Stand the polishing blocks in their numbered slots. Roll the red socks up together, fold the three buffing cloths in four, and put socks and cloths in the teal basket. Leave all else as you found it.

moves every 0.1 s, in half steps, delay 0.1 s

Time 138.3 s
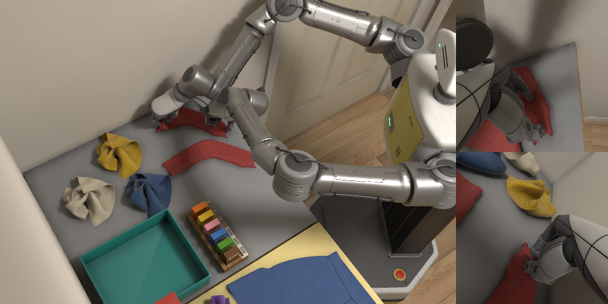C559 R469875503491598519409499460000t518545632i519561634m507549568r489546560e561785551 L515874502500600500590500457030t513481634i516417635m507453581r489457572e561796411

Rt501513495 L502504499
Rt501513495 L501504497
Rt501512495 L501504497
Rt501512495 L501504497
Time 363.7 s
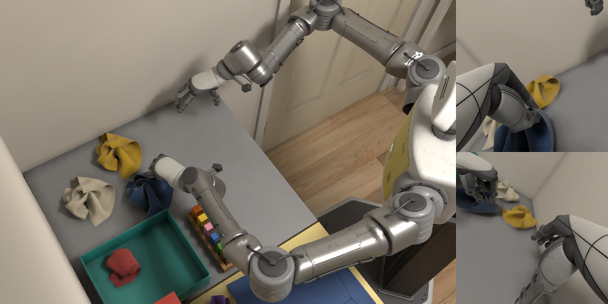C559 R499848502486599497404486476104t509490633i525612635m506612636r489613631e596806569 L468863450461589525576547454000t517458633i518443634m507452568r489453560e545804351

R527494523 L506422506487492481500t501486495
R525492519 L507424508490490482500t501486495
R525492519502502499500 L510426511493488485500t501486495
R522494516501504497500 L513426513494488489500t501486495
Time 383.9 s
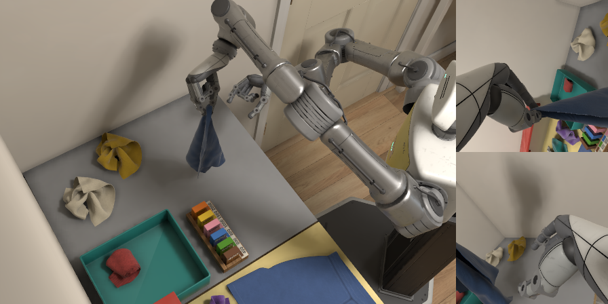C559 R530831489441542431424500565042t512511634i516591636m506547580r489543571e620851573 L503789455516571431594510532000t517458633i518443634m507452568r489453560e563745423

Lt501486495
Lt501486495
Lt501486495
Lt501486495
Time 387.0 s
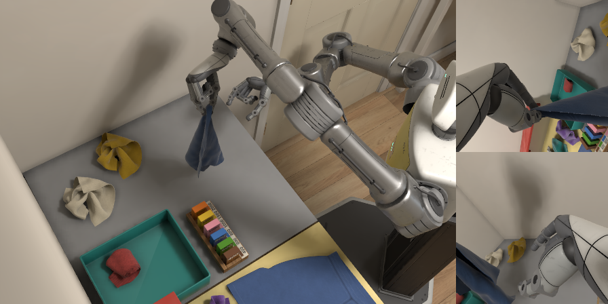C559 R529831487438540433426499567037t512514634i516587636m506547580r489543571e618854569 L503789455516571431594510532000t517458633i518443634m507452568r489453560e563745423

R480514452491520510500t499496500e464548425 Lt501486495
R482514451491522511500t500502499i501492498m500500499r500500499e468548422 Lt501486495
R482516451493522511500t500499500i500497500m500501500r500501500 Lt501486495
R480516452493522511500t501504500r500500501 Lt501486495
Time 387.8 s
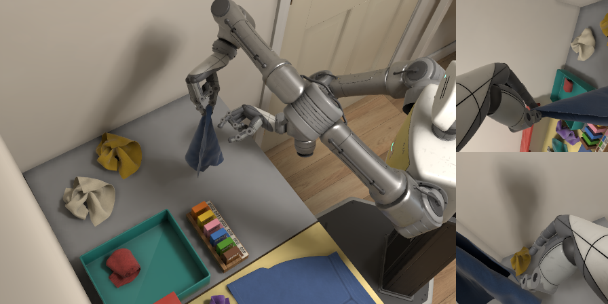C559 R519837470416524451449499586024t514522634i517577635m507547580r490543571e605870539 L503789455516571431594510532000t517458633i518443634m507452568r489453560e563745423

R496502489i500501500 Lt501486495
Rr500501500 Lt501486495
Lt501486495
Lt501486495
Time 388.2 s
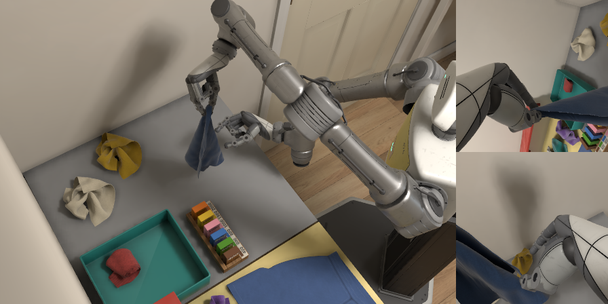C559 R517838467413521454453499588026t514522634i516580636m507547581r489544571e604871534 L503789455516571431594510532000t517458633i518443634m507452568r489453560e563745423

Lt501486495
Lt501486495
Lt501486495
Lt501486495
R501498497t500501500i500499500 Lt501486495
R497498497 Lt501486495
R492500494 Lt501486495
R485502494 Lt501486495
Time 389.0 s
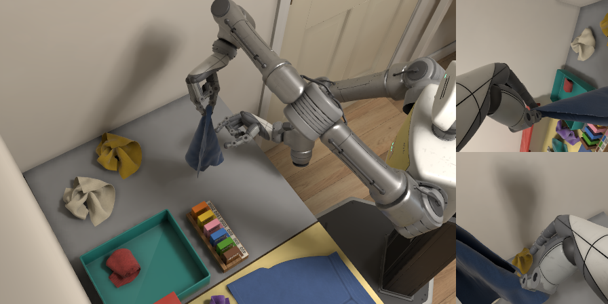C559 R517838467414521454453499588025t514522634i516579636m507547581r489544571e604871534 L503789455516571431594510532000t517458633i518443634m507452568r489453560e563745423

R483502493t501502500i500498500 Lt501486495
R483500493498502501500t500505499i500494499m500500499 Lt501486495
R482500491t500501500i500499500e499508479 Lt501486495
R484502491500500500500i499500500e502514474 L503498497t501486495
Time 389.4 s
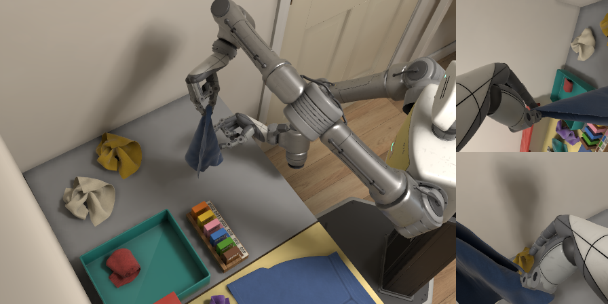C559 R513839465413520455454500589020t514525634i517576635m507547580r489544571e602871532 L503789455516571431594510532000t517458633i518443634m507452568r489453560e563745423

R484504489t500499500i500501500m500500501e502512476 Lt501486495
R484504489 Lt501486495
R484502489 Lt501486495
R485502488 Lt501486495
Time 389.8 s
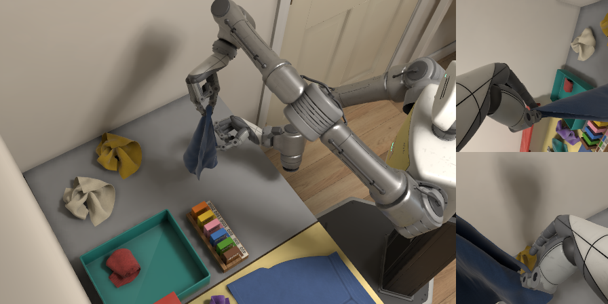C559 R509840463413521455454500589022t514525634i517577635m507547580r489544571e602873528 L503789454516571431594510532000t517458633i518443634m507452568r489453560e563745423

R485502488 Lt501486495
R489502491 Lt501486495
R494500494t500502500i499498500 Lt501486495
R501498496t500502500i500498500 Lt501486495
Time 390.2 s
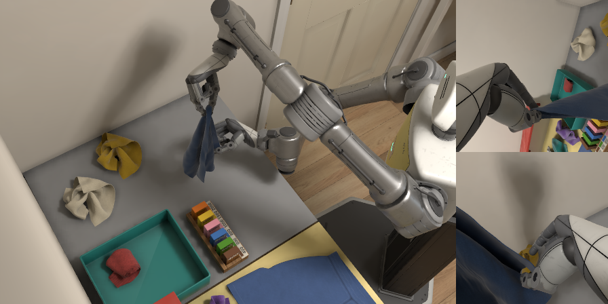C559 R506841461413521455454500589022t514525634i517577635m507547580r489544571e601873526 L503789454516571431594510532000t517458633i518443634m507452568r489453560e563745423

R503498497t500499500i499500500 Lt501486495
R503498497t500502500i500497500 Lt501486495
R503498497t501504500i500495500 Lt501486495
R503498497t501504500 Lt501486495
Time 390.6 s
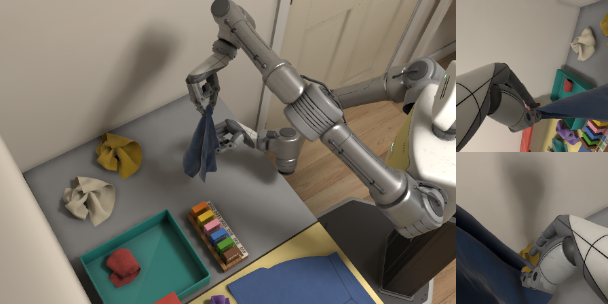C559 R506841461413521455454500589019t515526634i516575635m507547580r489544571e601873525 L503789454516571431594510532000t517458633i518443634m507452568r489453560e563745423

R505498496t501503500i500495500 Lt501486495
Rt500503500i500495500 Lt501486495
R503498495t501505501i500495500 Lt501486495
R503498495t500503501i500495500 Lt501486495
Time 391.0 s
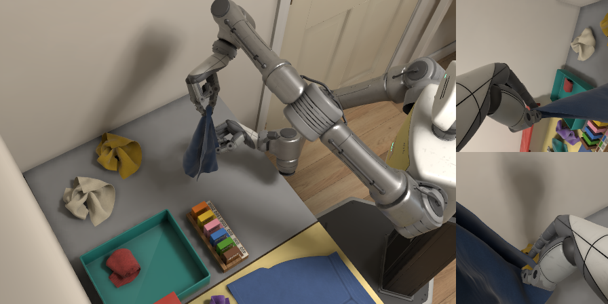C559 R506841460413521455454500589011t515531634i517568636m507547580r489544571e601873524 L503789454516571431594510532000t517458633i518443634m507452568r489453560e563745423

Rt501504500i501495500 Lt501486495
R503498497t501505500i501495500 Lt501486495
R503498497t501505500i501495500 Lt501486495
R505498496t501505500i500495500 Lt501486495
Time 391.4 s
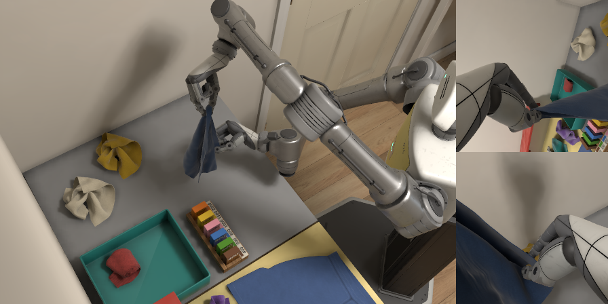C559 R507841460413521455454500589002t516536634i518562636m507547581r489544571e601873524 L503789454516571431594510532000t517458633i518443634m507452568r489453560e563745423

Rt501505500i500495500 Lt501486495
Rt501505500i501494500 Lt501486495
Rt501505500i501494499 Lt501486495
Rt501506500i501493498 Lt501486495
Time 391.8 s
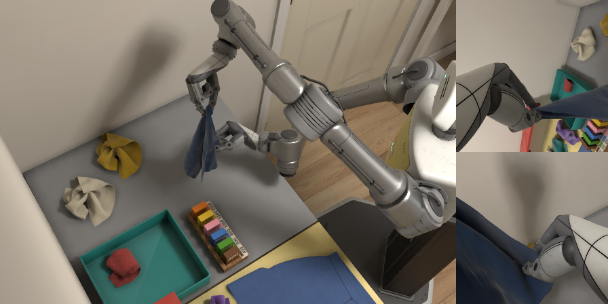C559 R507841459413521455454500589000t517541635i518558636m507547581r489544571e601873524 L503789454516571431594510532000t517458633i518443634m507452568r489453560e563745423

Rt501505499i500497499 Lt501486495
Rt501511497i501490497m500500498r500500499 Lt501486495
Rt502517494i503482494m500500496r500500497 Lt501486495
Rt502521492i504478491r500500497 Lt501486495
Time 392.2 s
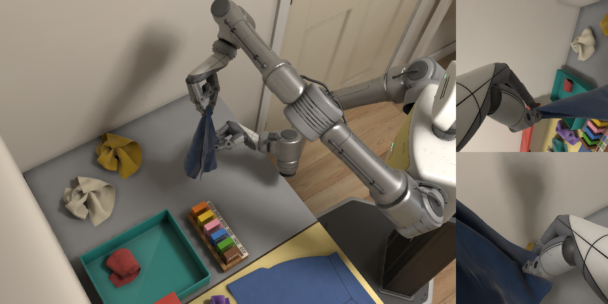C559 R507841459413521455454500589000t517541636i518557636m507547579r489544571e601873524 L503789454516571431594509532000t517458633i518443634m507452568r489453560e563745423

Rt503521492m500500497r500500497 Lt501486495
Rt503521492m500500497r500500497 Lt501486495
Rt503521492m500500497r500500497 Lt501486495
Rt503521492m500500497r500500497 Lt501486495
Rt503521492m500500497r500501497 Lt501486495
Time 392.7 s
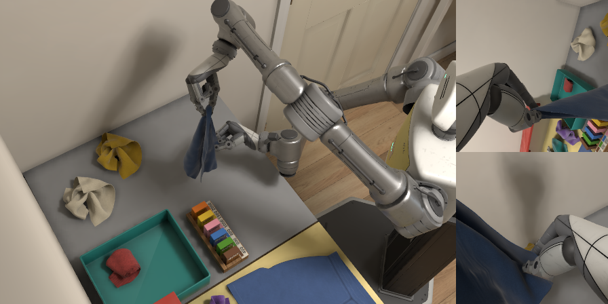C559 R507841459413521455454500589000t517541635i518557636m507547574r489544566e601873524 L503789454516571431594510532000t517458633i518443634m507452568r489453560e563745423

Rt503521492m500500497r500501497 Lt501486495
R504496505503498497500t503521492m500500497r500501497 L505498496503500501500t501486495
R504492511507494496500t503521492m500500497 L506498494507502502500t501486495e504492492
R505490515511492494500t503521492m500501497r500501498e494482534 L508496491507504502500t501486495e507486489
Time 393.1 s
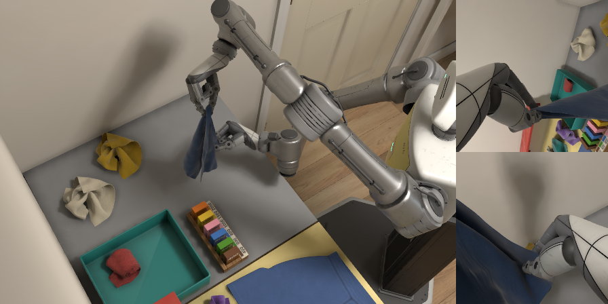C559 R507841460414522454453500588000t517541635i518557636m507547571r489545562e601873524 L503789454516571432594510532000t517458633i518443634m507452568r489453560e563744423

R505490515511492494500t503521492 L508496491506504500500t501486495e506486487
R504490518512492492500t503521492r500501499 L508496493508502499500t501486495e504488486
R504490520512490492500t503521492 L506498492508502499500t501486495e504490486
R505488521514490491500t503521492 L506498492509504501500t501486495e504486482
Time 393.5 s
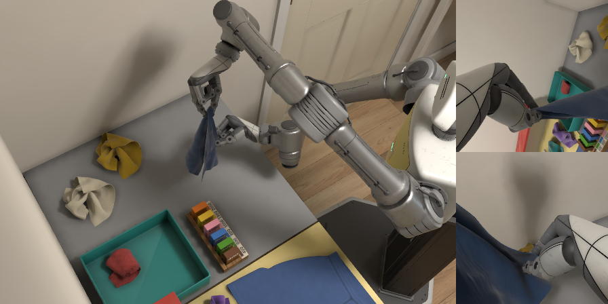C559 R508839463417529451448495585000t517541635i518557636m507548568r489546560e600869530 L504789453514574435595508530000t517458633i518443634m507452568r489453560e565740419

R505486521514490491500t503521492 L509498490511504501500t501486495e504486480
R506484519515490493500t503521492 L509498490511504501500t501486495
R505486521516488492500t503521492 L509500489511504501500t501486495
R505484521516488490500t503521492 L509502490511504501500t501486495
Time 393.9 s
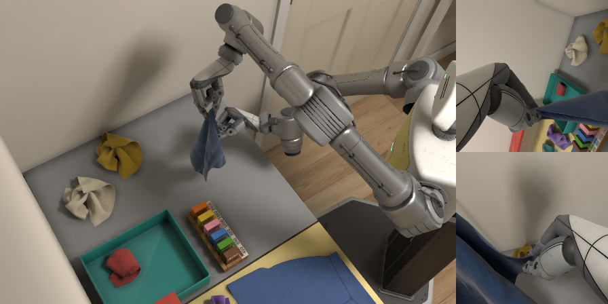C559 R509838467423538449442491581000t517541635i518557636m507548568r489546560e599865538 L505789452512579440596507528000t517458633i518443634m507452568r489453560e566737414

R506484523515488489500t503521492 L509502490511504501500t501486495
R506482523518488490500t503521492 L509502490511506501500t501486495
R506480525518486490500t503521492 L509502489511504501500t501486495
R506482523518486490500t503521492e496452544 L509504490513504500500t501486495
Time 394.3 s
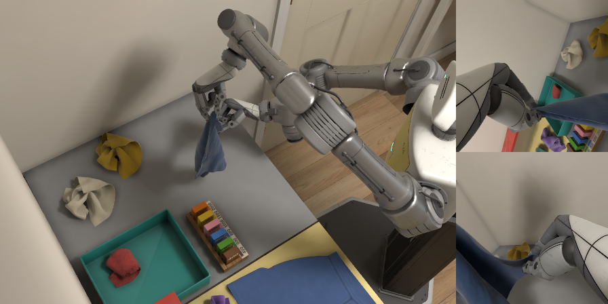C559 R510835472431550448434486574000t517541635i518557636m507548568r489546560e598858546 L506790450510583445597505525000t517458633i518443634m507452568r489453560e566734408

R506482523518486490500t503521492 L509506490513504500500t501486495
R504482524520486489500t503521492 L509506490513506500500t501486495
R506480523519486487500t503521492 L509508490513506500500t501486495
R506480523519486487500t503521492 L510508492513506500500t501486495
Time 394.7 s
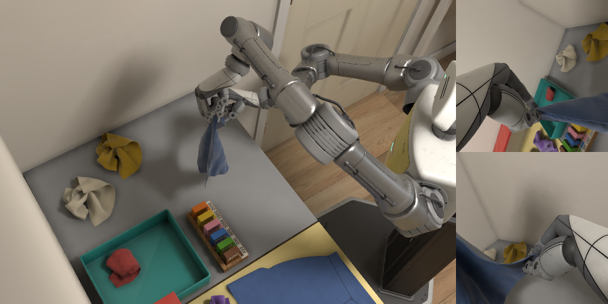C559 R511833477439560448427483566000t517541635i518557636m507548568r489546560e598849554 L508792449508587451597504523000t517458633i518443634m507452568r489453560e566733400

R505480521520486489500t503521492 L512510492513504500500t501486495
R505482521520486489500t503521492 L510510492513506500500t501486495
R505480521519486487500t503521492 L510512492513506500500t501486495
R505480521519486487500t503521492 L510514492513506502500t501486495
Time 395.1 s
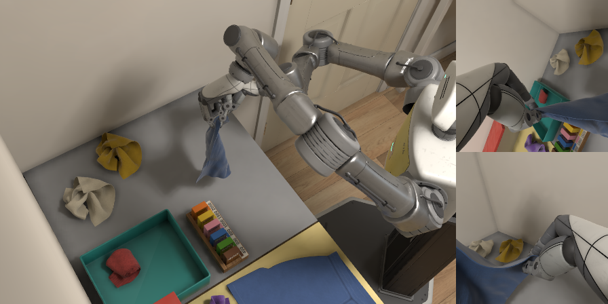C559 R512829482451573452419481555000t517541635i518557636m507548568r489546560e597839561 L510794448506591460598502518000t517458633i518443634m507452568r489453560e566733393

R506482519520486489500t503521492e500444525 L511514494513504502500t501486495
R506482519520486489500t503521492 L511514494513504500500t501486495
R506480519520486489500t503521492 L511516494513506500500t501486495e487514468
R504482518519486487500t503521492 L511516494513506500500t501486495e487516467
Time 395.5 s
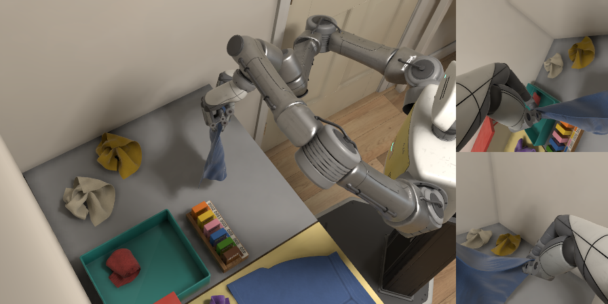C559 R513826487461582458412481544000t517541635i518557636m507548568r489546560e598828566 L511798447504595468599501515000t517458633i518443634m507452568r489453560e565733387

R505484515519486487500t503521492 L509518495513506500500t501486495
R505484515520486489500t503521492 L509518497513506500500t501486495
R505484515520486489500t503521492 L510518499513504500500t501486495
R505484515518486490500t503521492 L512518498511504501500t501486495
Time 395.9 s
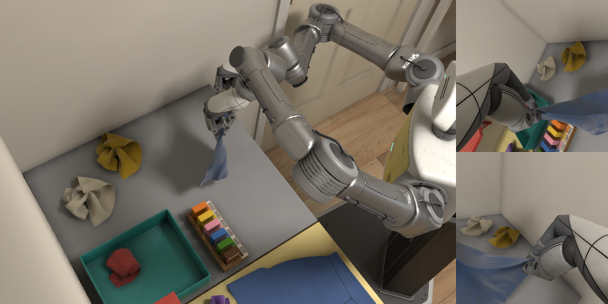C559 R514824491473590467407483532000t517541635i518557636m507548568r489546560e597818568 L513802447502597476599500510000t517458633i518443634m507452568r489453560e564735379

R504484513518488490500t503521492 L509520497511504501500t501486495
R504486511518488490500t503521492 L510520499511506501500t501486495
R506486511516488490500t503521492 L510520499511506501500t501486495
R506486511516488490500t503521492 L510518499511504501500t501486495
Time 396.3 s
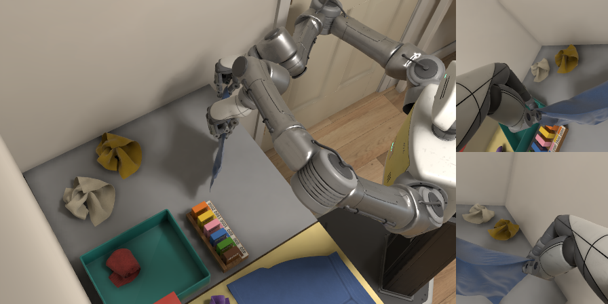C559 R515821494482596477403487521000t517541635i518557636m507548568r489546560e597810569 L514806447501599483600500507000t517458633i518443634m507452568r489453560e563737375

R506486511516488490500t503521492 L508518499511504501500t501486495
R504486507514490491500t503521492 L509518501511504501500t501486495
R504488507514490491500t503521492 L507518502511504501500t501486495
R504488505514490491500t503521492 L507516502509504501500t501486495
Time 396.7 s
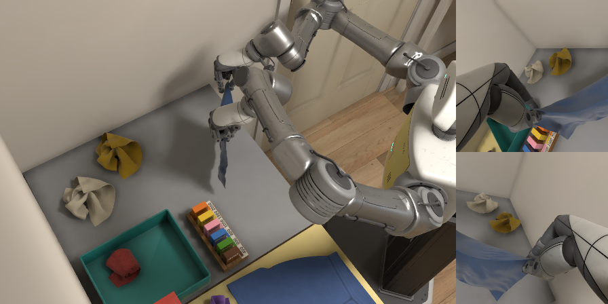C559 R517819497491599486401492512000t517541635i518557636m507548568r489546560e596804568 L516811447500600491600500504000t517458633i518443634m507452568r489453560e562739370

R504488507512490492500t502521492 L507516502508504499500t501486495
R504490505511492494500t502521492 L507514502508504499500t501486495
R504492505511492494500t502521492 L507514502506502500500t501486495
R503492503511492494500t502521492 L507512502507502502500t501486495
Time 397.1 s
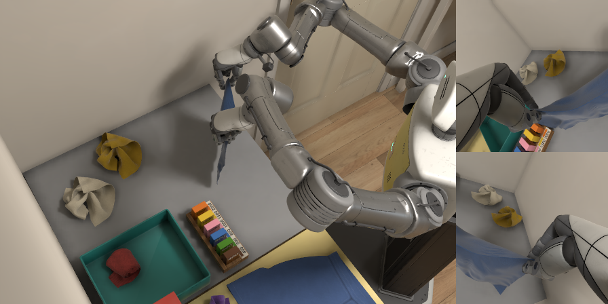C559 R517817498497600494400497505000t517541635i518557636m507548568r489546560e595800567 L517814448500600497600500501000t517458633i518443634m507452568r489453560e561741367

R503492503509494495500t502521492 L507510502t501486495
R504494501t502521492 L504504501504502501500t501486495
Rt502521492 Lt501486495
Rt502521492 Lt501486495
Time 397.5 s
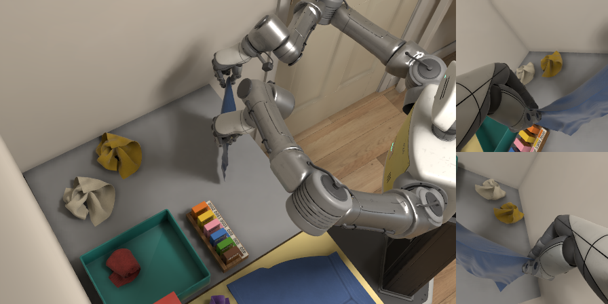C559 R518816499501600500400501501000t517541635i518557636m507548568r489546560e594797566 L517816449500600500600500500000t517458633i518443634m507452568r489453560e561742366

Rt502521492 Lt501486495
Rt502521492 Lt501486495
Rt502521492 Lt501486495
Rt502521492 Lt501486495
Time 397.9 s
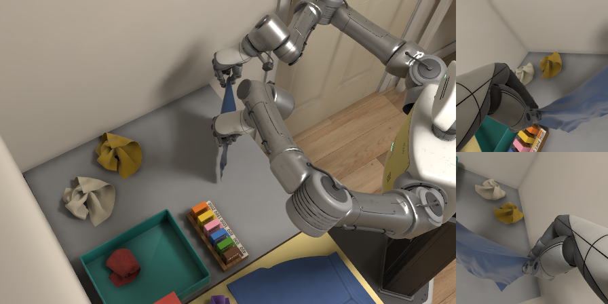C559 R518816499500600500400500501000t517541635i518557636m507548568r489546560e594797566 L517816449500600501600500500000t517458633i518443634m507452568r489453560e561743365

Rt502521492 Lt501486495
Rt502521492 Lt501486495
Rt502521492 Lt501486495
Rt502521492 Lt501486495
Rt502521492 Lt501486495
R500504500t502521492 L499504498497500499500t501486495
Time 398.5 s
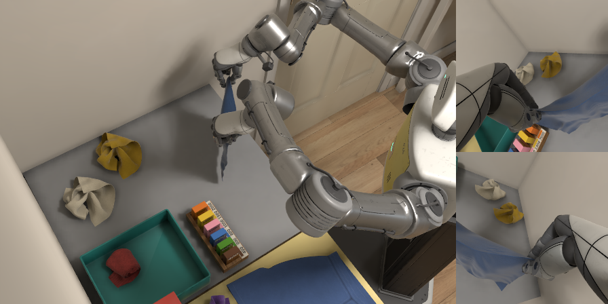C559 R518816499500600500400500501000t517541635i518557636m507548568r489546560e594797566 L517816449500600501600500500000t517458633i518443634m507452568r489453560e561743365

R496516501501500497500t502521492 L497514499499500496500t501486495
R490528501500500494500t502521492 L491528499498500494500t501486495e487514511
R485536499499500492500t502521492 L485536499499500492500t501486495e483518512
R478538499500500494500t502521492 L478538499499500492500t501486495
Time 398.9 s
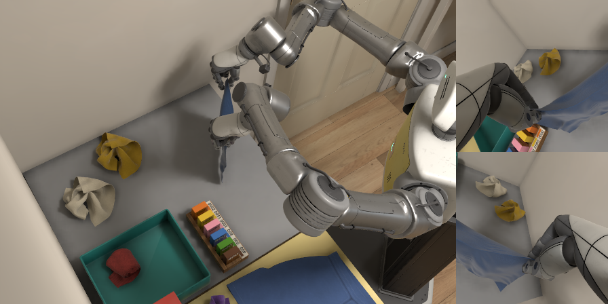C559 R517819499502600500400502501000t517541635i518557636m507548568r489546560e593798566 L516819449502600500600498500000t517458633i518443634m507452568r489453560e560744366

R475538500502500493500t502521492 L474538498499500492500t501486495
R470536499500500494500t502521492 L472536499500500494500t501486495
R468534500501500496500t502521492 L470534498501500496500t501486495
R468534500501500496500t502521492 L468532500501500496500t501486495
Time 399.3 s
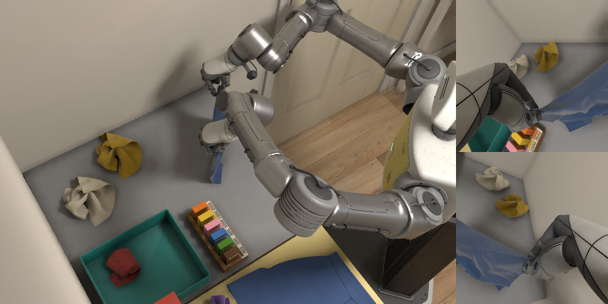C559 R510828499508600500400508501000t517541635i518557636m507548568r489546560e591802562 L510828449509600499600491500000t517458633i518443634m507452568r489453560e556749368

R468532500501500496500t502521492 L468532498501500496500t501486495
R468530498499500496500t502521492 L466532501501500496500t501486495
R466530499501500496500t502521492 L466532499501500496500t501486495
R468532500t502521492 L466532499t501486495
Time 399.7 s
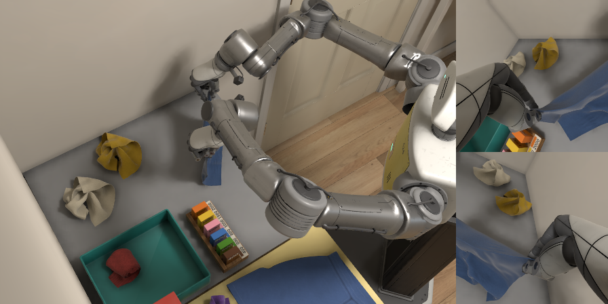C559 R503835499512599500401512500000t517541635i518557636m507548568r489546560e587805558 L503835449512599499599488500000t517458633i518443634m507452568r489453560e552754370

R468530500t502521492 L468530498t501486495
R468530500499500503500t502521492 L468528500t501486495
R466528501499500504500t502521492 L468528500501500504500t501486495
R466530499t502521492e486510477 L466528499t501486495
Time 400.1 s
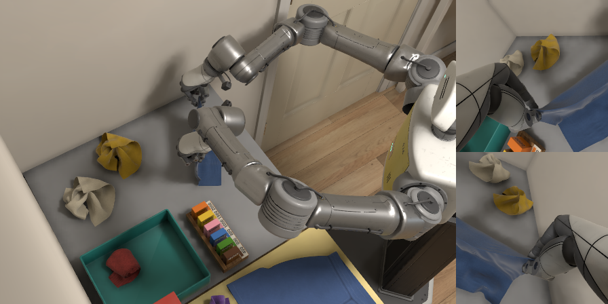C559 R496842499513599500401513500000t517541635i518557636m507548568r489546560e584808554 L496842448513599499599487500000t517458633i518443634m507452568r489453560e549760372

R466530501501500504500t502521492 L464530499499500504500t501486495
R466528501499500504500t502521492 L466530501499500504500t501486495
R466530501500500506500t502521492 L468530500t501486495
R477530499499500511500t502521492 L477528499501500510500t501486495
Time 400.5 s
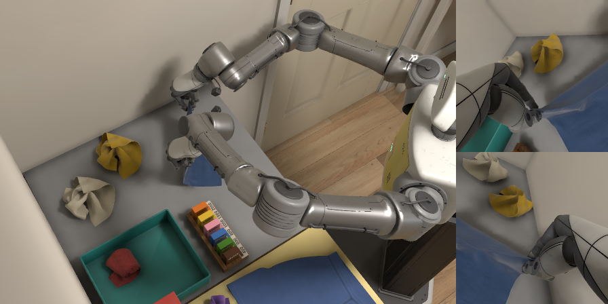C559 R488848500511599500401511500000t517541635i518557636m507548568r489546560e582810550 L488849448511599499599489500000t517458633i518443634m507452568r489453560e546765374

R491530499499500517500t502521492 L492528501502500518500t501486495e496504514
R513526502500500525500t502521492 L513526500501500527500t501486495e501490516
R531522504501500534500t502521492 L532522500498500532500t501486495e505480521
R543522502500500538500t502521492 L542520501498500537500t501486495
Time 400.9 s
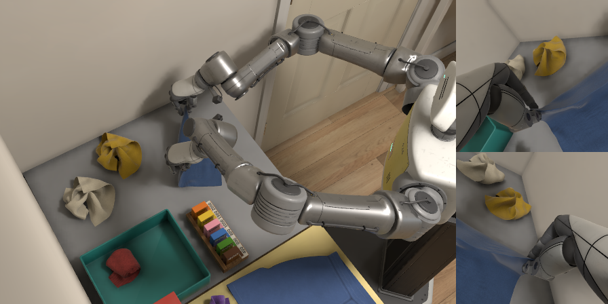C559 R487855499498600500400498500000t517541635i518557636m507548568r489546560e584816551 L487855448498600500600502500000t517458633i518443634m507452568r489453560e545766376

R547522501498500539500t502521492 L547520501500500538500t501486495
R548524499499500534500t502521492 L547522501501500535500t501486495
R546526499499500530500t502521492 L546526499499500530500t501486495
R546528497500500525500t502521492 L546528499498500526500t501486495
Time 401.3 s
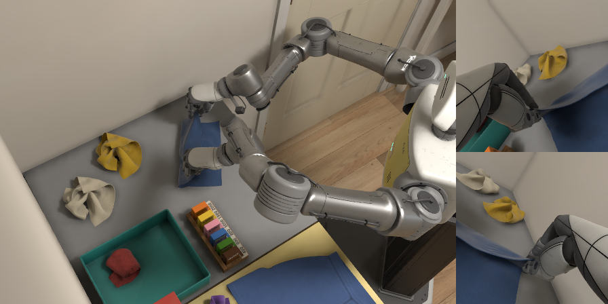C559 R495859500472596500404472500000t517541635i518557636m507548568r489546560e594829562 L495859448473596500596527499000t517458633i518443634m507452568r489453560e546762381

R544530500500500525500t502521492 L544530500498498526500t501486495
R538528500499500522500t502521492 L538526500499498522500t501486495
R529522499499500517500t502521492e530538509 L527520499499500517500t501486495
R518512498t502521492e516520505 L516512499t501486495
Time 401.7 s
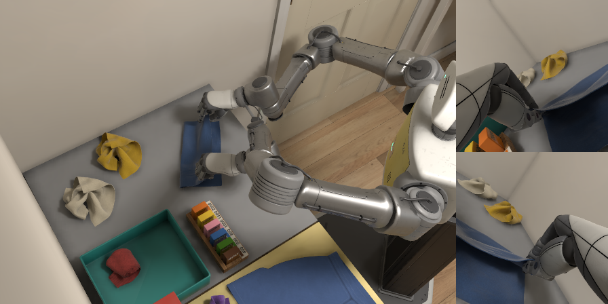C559 R502865500457590500410457500000t517541635i518557636m507548568r489546560e604842566 L502865449457590500590543499000t517458633i518443634m507452568r489453560e544767388

Rt502521492e507508502 L508506499499500504500t501486495
R502500499500500500500t502521492 Lt501486495
Rt502521492 Lt501486495
R502498499t502521492 Lt501486495
